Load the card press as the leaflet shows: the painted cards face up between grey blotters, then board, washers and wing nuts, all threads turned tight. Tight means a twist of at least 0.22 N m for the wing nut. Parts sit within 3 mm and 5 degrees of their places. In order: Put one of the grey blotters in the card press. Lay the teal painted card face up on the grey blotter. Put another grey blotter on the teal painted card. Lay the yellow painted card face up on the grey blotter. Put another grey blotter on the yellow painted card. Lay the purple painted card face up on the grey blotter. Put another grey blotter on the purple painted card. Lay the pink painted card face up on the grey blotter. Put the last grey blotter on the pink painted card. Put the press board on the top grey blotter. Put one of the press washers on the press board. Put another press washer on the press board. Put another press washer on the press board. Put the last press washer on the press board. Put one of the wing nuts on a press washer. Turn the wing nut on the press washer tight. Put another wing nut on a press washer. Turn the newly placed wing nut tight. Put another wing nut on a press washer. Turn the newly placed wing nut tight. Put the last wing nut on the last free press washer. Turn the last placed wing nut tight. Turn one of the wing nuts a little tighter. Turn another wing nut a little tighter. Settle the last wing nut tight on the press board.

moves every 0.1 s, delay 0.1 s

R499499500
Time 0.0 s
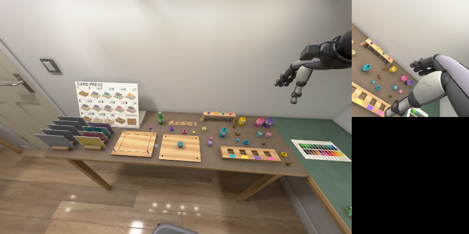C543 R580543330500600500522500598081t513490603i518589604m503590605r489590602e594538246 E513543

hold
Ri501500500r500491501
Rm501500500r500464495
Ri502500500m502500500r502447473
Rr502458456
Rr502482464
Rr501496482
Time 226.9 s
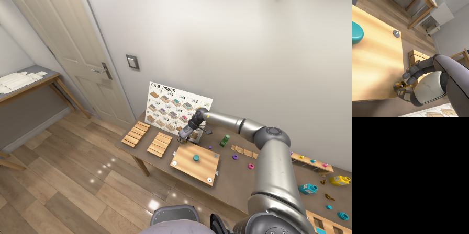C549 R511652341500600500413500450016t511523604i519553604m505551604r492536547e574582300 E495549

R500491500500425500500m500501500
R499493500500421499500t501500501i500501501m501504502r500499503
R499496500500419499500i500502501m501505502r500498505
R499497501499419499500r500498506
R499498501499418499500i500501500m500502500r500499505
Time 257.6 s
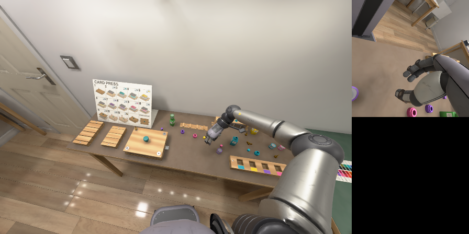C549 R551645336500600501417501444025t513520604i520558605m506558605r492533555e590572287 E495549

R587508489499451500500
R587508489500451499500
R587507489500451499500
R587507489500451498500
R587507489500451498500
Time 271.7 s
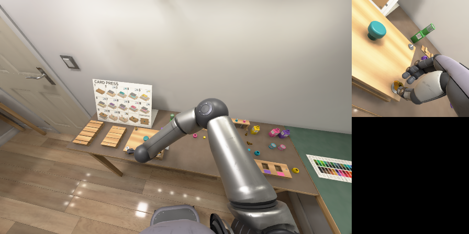C549 R473651324500600500537500593016t513525604i520554605m505553605r492534555e522560309 E495549

R500504501500547500500
R501502500500561500500
R501500500500570500500
R501500499500574499500
R502499499500575499500
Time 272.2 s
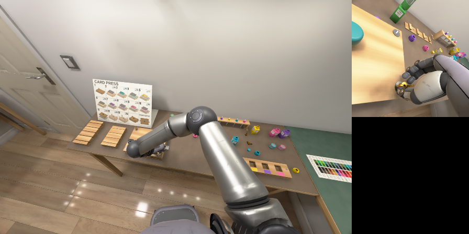C549 R473653324499600500582501557016t512525604i520554605m505553605r492534555e516568309 E495549

R502500498500576500500
R501500498500576500500
R501500498500576500500
R501500498499576500500t502501500m500499500
R501500498499575500500
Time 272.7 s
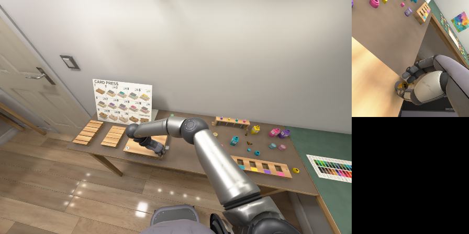C549 R474653324499600501592501460017t512525604i520554605m505554605r492534555e513579307 E495549

R501500498499576500500
R501499498500576499500
R501499498500576499500
R500499497500576499500t502501500m500498499
R500500497499574500500
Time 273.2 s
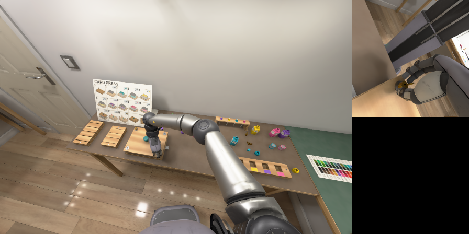C549 R474653324500600501514501401017t512525604i520554605m505555606r492534555e526583310 E495549

R499499497499571501500
R500499498499560501500
R500499498500548501500e543496495
R499499498500530500500
R499499498500516500500
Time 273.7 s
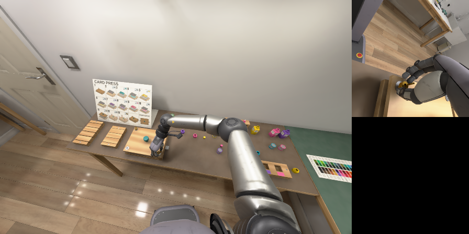C549 R474653323500600500432500426016t513525604i520554605m505554605r492534555e548582310 E495549

hold
Rm500498499
hold
hold
R500497499500490500500t502500500i500502500m500499500
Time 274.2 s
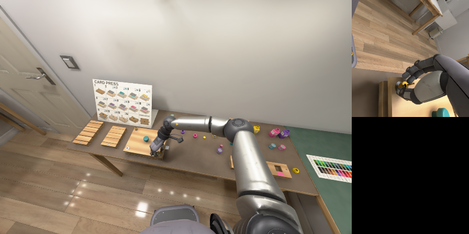C549 R474653323500600500423500437016t513525605i520554605m506554605r492534555e551582310 E495549

R500494500501478500500t502499500m500501500
R500490500501460500500
R500488501501445500500t501499500
R500488501500432500500t499499500m500501500
R499490501500425500500
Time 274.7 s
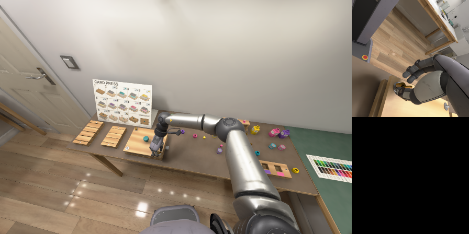C549 R474651323500600501455501411019t514523605i520555605m506555605r492534555e544582311 E495549

R499493501499420500500
R499496501500418499500t499500500
R499497501500418499500
R499498501500417499500
R498498501500417499500
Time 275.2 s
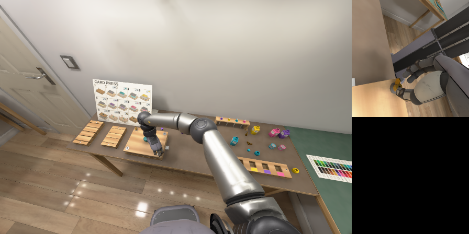C549 R474649324499600500556501417020t513523605i520556605m506555605r492534555e521581309 E495549

R498499500500417499500
R498499500500418499500
R498499499500418499500
R498499499500418499500
R498499499500417500500
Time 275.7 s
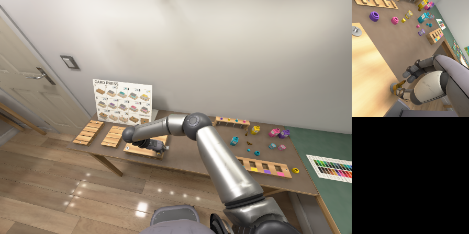C549 R474649324499600500599500513020t513523605i520556605m506555605r492534555e515573308 E495549

R498500498500417500500
R499499497500417500500
R499499496500418499500
R499499495500418499500
R499499495500418499500e545474499
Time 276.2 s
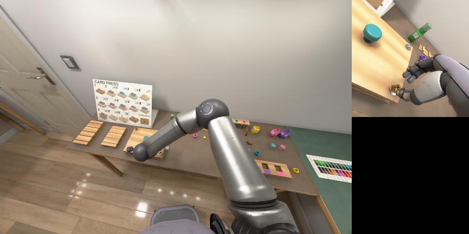C549 R473649325499600500532500595020t513523605i520556605m506555605r492534555e524560309 E495549

R500499495500417500500
R500499496500417500500
R501499496500417500500
R501499496500417500500
R502499498500418500500
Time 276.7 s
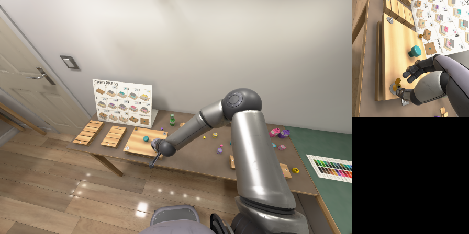C549 R472649323500600500430500571020t513523605i520556605m506555605r492534555e539551308 E495549

R503500499500418500500
R503500499500418500500t500501500
R504500499500417500500t500505499i500498500m500498500e477514506
R504500499499417499500t500502500
R503499500499417499500t500505499
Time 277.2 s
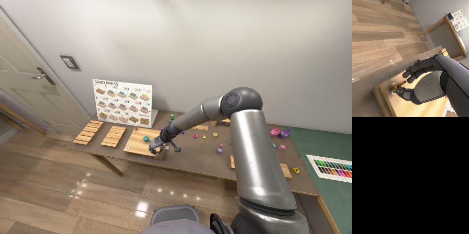C549 R473649323499600501405500470016t513525604i520555605m506554605r492534555e539550308 E495549

R502499499499419499500t500499500i500501500m500501500
R502501500499429499500i500500501m500500501
R502503499499442499500i500499500
R501503499499462499500i500499500
hold
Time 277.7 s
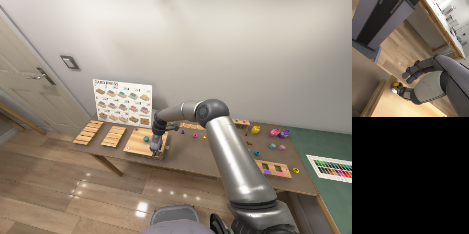C549 R474650323500600500472500404016t513525604i520554606m506554606r492534555e524560309 E495549

R500500499500492500500m500500499
hold
hold
hold
R499505499500502500500
R499509499500506500500
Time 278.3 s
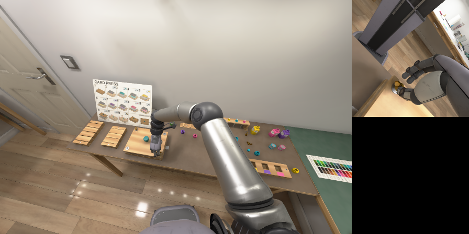C549 R474650323500600500483500401016t513525604i520553605m506554605r492534555e520563309 E495549

R500510499500517500500
R500507499500531500500
R500504498500549500500
R499501498500565500500
R498500498500575500500e542471498
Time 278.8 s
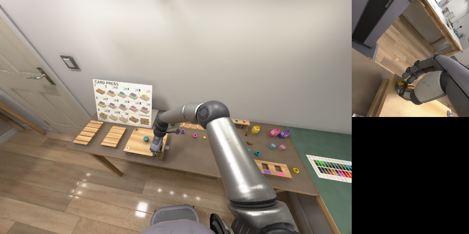C549 R474654323500600500450500413016t513525604i520553605m506554605r492534555e525562310 E495549

R498499498500580500500
R498499499500581500500
R499499500500582500500
R499499500500582500500
R499499501500582500500t501502500e517508501
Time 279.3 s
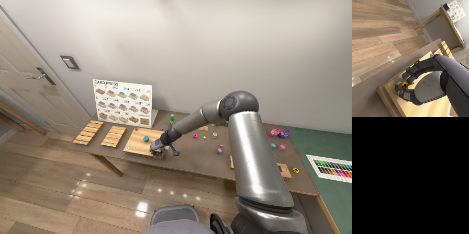C549 R473654323499600500400499501018t512524604i520553605m506554605r492534555e539553309 E495549

R500500501500581499500m499499500
R500500501500581499500
R501500501501581499500t502503500e477527507
R501499502501582499500m500499500
R501499502501582499500
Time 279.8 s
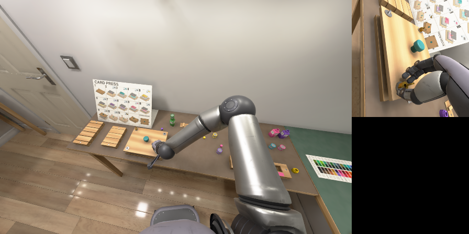C549 R472654323499600499455500589017t512524605i520553605m505554605r492534555e540558310 E495549

R501499501501582499500t502502500m500498500
R501499501501582499500t502503500
R501499500500581499500
R502499500500581499500
R502500499500581499500t502503499
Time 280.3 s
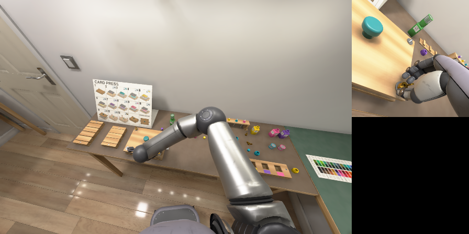C549 R473653325499600500559501581017t512524605i520553605m505554606r492534555e525569311 E495549

R502500499500582499500t502503499e474526492
R502500499500582499500
R502499499500581499500t502503499
R502500498500581500500m500499499
R502500498500581500500
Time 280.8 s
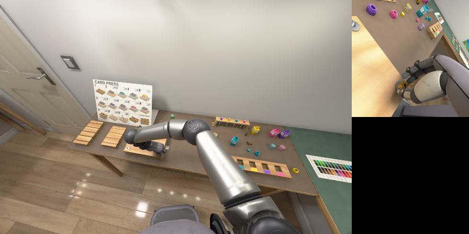C549 R474654324500600500599500485016t513525605i520553605m505554606r492534555e515580308 E495549

R502500498500582500500
R502499498499582500500
R501499498499582500500
R501499498499582500500t501502499
R501499498499581499500
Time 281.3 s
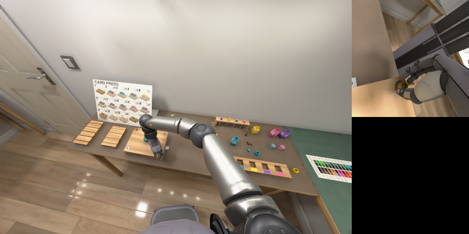C549 R474654324499600500532501405016t513525604i520553605m505554605r492534555e522587308 E495549

R500499497499580500500
R500499497500576500500t501502500
R499499497500565500500
R499498497499551501500
R499499498499533501500
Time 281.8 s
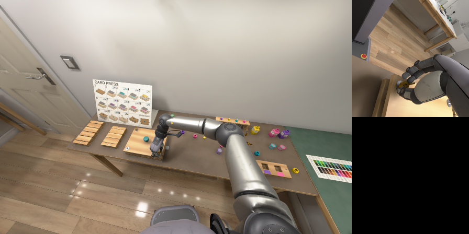C549 R474654323500600500438501422015t512526604i520553605m505554605r492534555e545589309 E495549

R499499498t501501500
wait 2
Rt502501500m500498499
hold
R500499499501498500500t502498500i500502500m500500499
R500497499501490500500
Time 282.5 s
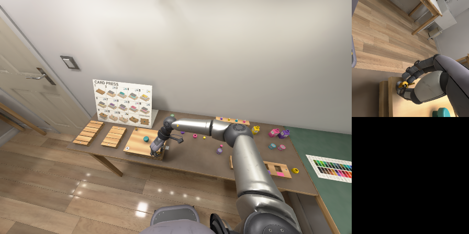C549 R474654323499600499422499437016t512525604i520553605m505554605r492534555e553588308 E495549

R500494500501479500500m500501500
R500490500500462500500t502499500
R500488501500446500500t500499500m500501501
R499488501500433500500
R499490501500425500500t499500500
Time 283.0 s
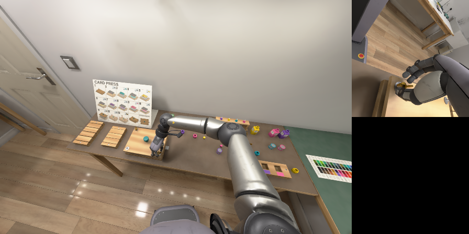C549 R474652323500600500447500415019t514523604i520555605m505555605r492534555e545587310 E495549

R499493501500420499500t499500500
R499496501500418499500
R499497501500417499500
R498498501500417499500e460482493
R498498501500418499500
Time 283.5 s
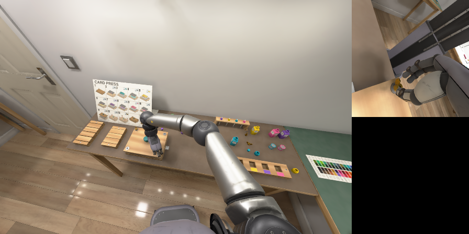C549 R474650324499600500546501411020t513523604i520555605m505555605r492534555e522584309 E495549

R498499500500418499500
R498499500500418499500
R498499499500417499500
R499499499500417499500
R499499498500418499500
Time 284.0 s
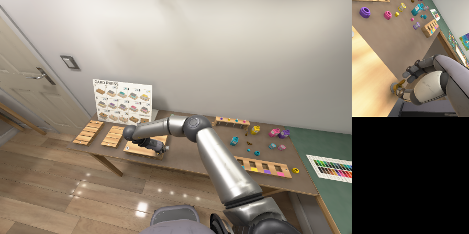C549 R473649324499600501600501501020t513523604i520555605m505555605r492534555e515575308 E495549

R499500498500418499500
R499500497499418500500
R499500497499418500500
R499499496499418500500
R499499495500418500500
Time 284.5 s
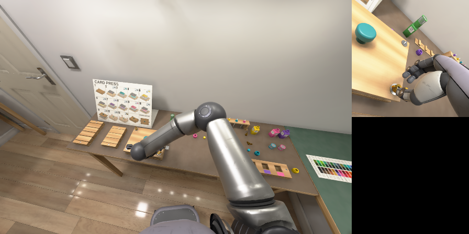C549 R473649325499600500544500590020t513523604i520555605m505555605r492534555e524562310 E495549

R500499495500417500500e548477497
R500499495500417500500
R501499496501417500500
R501499497501418500500
R502499498501418500500
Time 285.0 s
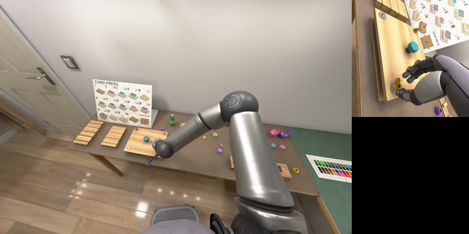C549 R472649323500600499440500580020t513523604i520555605m505555605r492534555e540553309 E495549

R502499498500418500500
R503499498500417500500i500499500
R504499499499417500500t500505499i500497499m500497499e474510504
R504500499499417499500t500502500i500498500m500498500e468520506
R503499500499418499500t500504499i499498499m500498499e458526506
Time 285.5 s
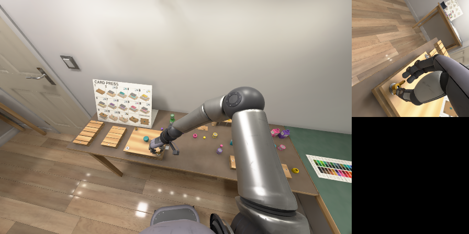C549 R473649323499600501402499482018t513524604i520554605m505555605r492534555e539550308 E495549

R502499499499420499500t500507498i499496499m500497499r500500498
R502501499499429499500t500499500i500501500m500501500r500500501
R501503499499442499500r500500501
R501503499500462499500m500502501
R500502499500479500500t500498501
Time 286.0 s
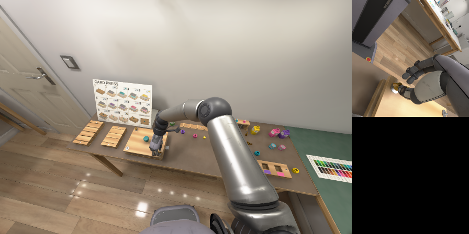C549 R474650323500600500464500407014t513527604i520553605m505553605r492534555e523560309 E495549

hold
hold
hold
hold
R500504499500502500500
R500509499500506500500
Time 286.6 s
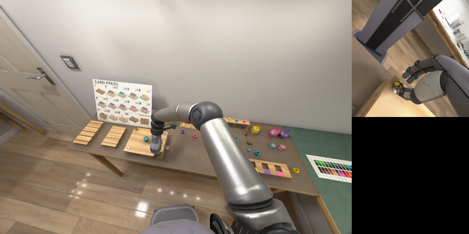C549 R474651323499600500481500402017t513525605i520554605m505554605r492534556e520562309 E495549

R500510499500518500500
R500508498500531500500
R499504498500549500500
R499501498500564500500
R499499498500575500500
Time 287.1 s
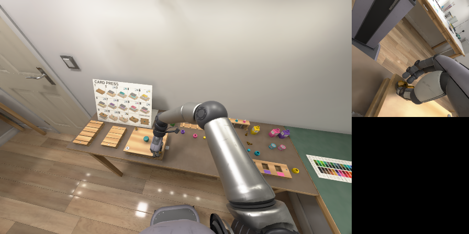C549 R474654323500600500456500410017t513525605i520554605m505554605r492534556e525562310 E495549

R499499498500580500500
R498499499500581500500
R498499500500581500500
R498499500500581500500t501501500m500499500e526498498
R499499501500582500500
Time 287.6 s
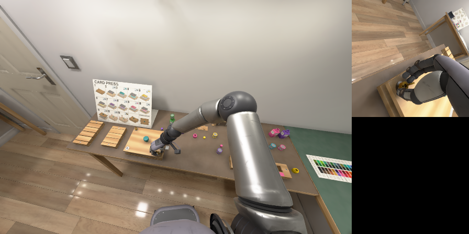C549 R473654323500600500400500492018t512524605i520554605m505555606r492534556e539553309 E495549

R501500501500582499500t501503499m500498499
R501500501500581499500t502504499
R501500501500581499500
R500500501501581499500m499498499e463529506
R501499501501582499500
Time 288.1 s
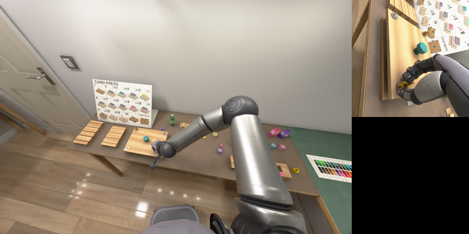C549 R472654323499600499447501585017t512524604i520554605m506555605r492534556e541559310 E495549

R501499501501582499500t502503500
R501499501501581499500t501502500m500499500
R501499500501581499500t501506499i500499500m500498500r500500499e463536496
R502499500501581499500t501508498i500498500m500497499r500500497
R502500499500581499500t501506498m500498499e468529492
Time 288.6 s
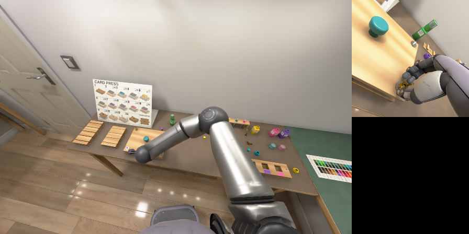C549 R473654324499600500550501586017t512524605i520554605m505554605r492534556e525571311 E495549

R502499499500581499500t501504499m500498499r500500497
R503499499500581499500m500499500e476515492
R503499499500581499500t501502500i500501500r500501499
R502499499500581500500t501501500m500499500
R502499498500581500500r500500501
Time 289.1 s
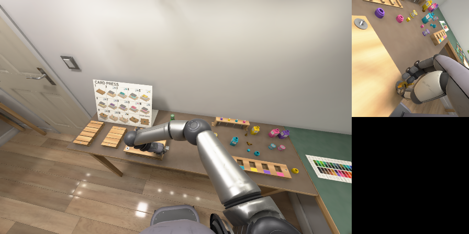C549 R474654324500600500600500495014t512526604i520552605m505553605r492534552e516581308 E495549

R502500498500582500500
R501500498500582500500m500499500r500500502
R501500498500582500500
R501500497499581500500t501501500i500501500e553505508
R501499497499581500500
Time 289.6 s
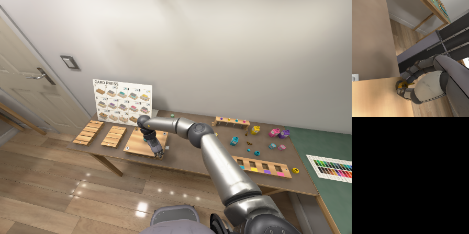C549 R474654324499600501542501409015t512526604i520553605m506554606r492534553e522587309 E495549

R500499497499579500500
R499499498499576500500
R499499498499565500500r500499501
R499499498499551501500
R499499498499533501500m500499499
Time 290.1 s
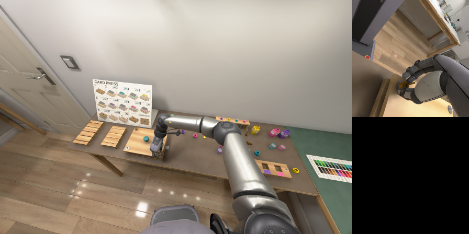C549 R474654323500600500444501417016t511526604i520554605m506554606r492534554e545587310 E495549

hold
hold
hold
hold
hold
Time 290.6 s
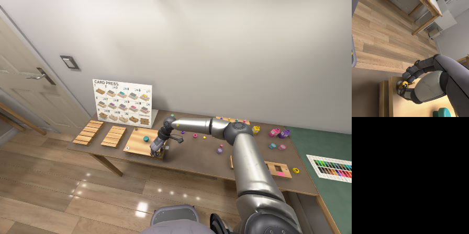C549 R474654323499600499422499437016t511525605i520554605m506555605r492533555e552586309 E495549

R500497499501490500500t501500500m500499500
R500494499501478500500t501500500m500500501
R500490500501460500500t500498500i500502500m500502500
R500488500500445500500i500501500
R500488501500432500500t500498500m500501499
R499490501500424499500t501499500
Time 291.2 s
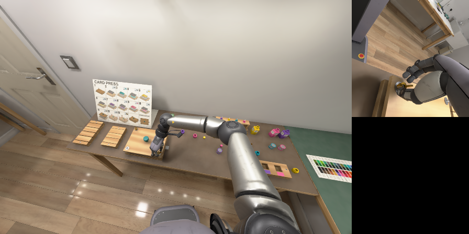C549 R474652323499600500447500415019t511524605i520555605m506556606r492533555e545585310 E495549

R499493501500420499500r500500501
R499495501500418499500
R499497501500417499500i500501500
R498498501500417499500e460481492
R498499501500417499500
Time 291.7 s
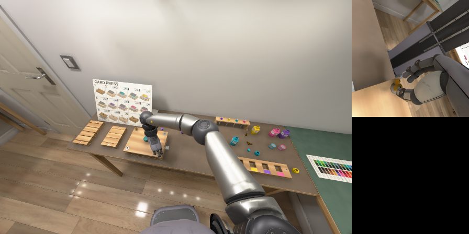C549 R474650324499600500547501412020t512523605i520555605m506556605r492533556e522583309 E495549

R498499501500417499500
R499499500500417499500
R498499499500417499500
R499499499500417499500
R498499499500417499500
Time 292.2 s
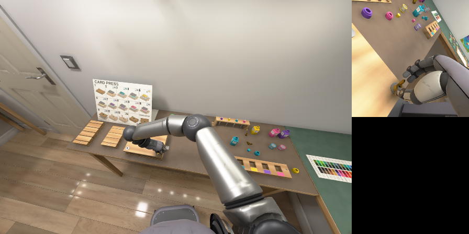C549 R474650324499600501600501503020t512523605i520556605m506556605r492533556e515574308 E495549

R498499498500417499500
R498499497499417499500
R499499496499418500500
R499500496499418500500
R500500495500417500500
